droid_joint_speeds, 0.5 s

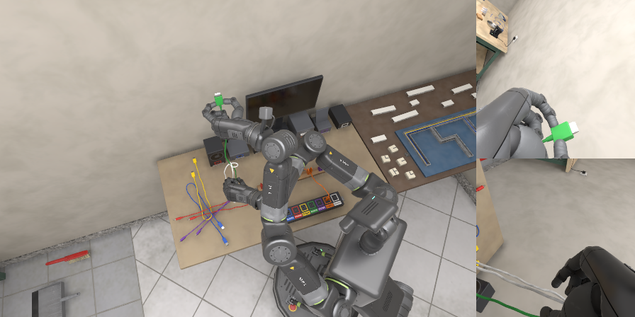R joints 112 4 -82 96 39 -102 14, 536 24 370, 62 -64 -45, 72 69 0, 16, tips 15 25 124, 15 69 125, 6 44 74, -10 41 66, -22 39 60. L joints 136 -4 -47 39 37 -80 119, 580 -12 780, 74 -66 -14, -66 -75 7, 7, tips 20 -30 107, 20 -61 109, 7 -45 63, -10 -43 56, -22 -42 51. Torso joints 249. Base. Camera 223 415 1461, 28 -39 -88, -85 -53 -4

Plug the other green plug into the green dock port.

[0.00, 0.00, 0.00, 0.00, 0.00, 0.00, 0.00, 0.96, 0.000, 0.019, 0.000, 0.000, -0.016, 0.000, 0.000, 0.000, 0.000, 0.000, 0.000, 0.000, 0.000, 0.000, 0.000, 0.00, 0.00, 0.00, 0.00, 0.00, 0.00, 0.00, 1.00, -0.003, 0.007, 0.005, -0.001, -0.006, 0.004, 0.000, 0.000, 0.000, 0.000, 0.000, 0.000, 0.000, 0.000, 0.000, 0.000, 0.000, 0.000, 0.000]
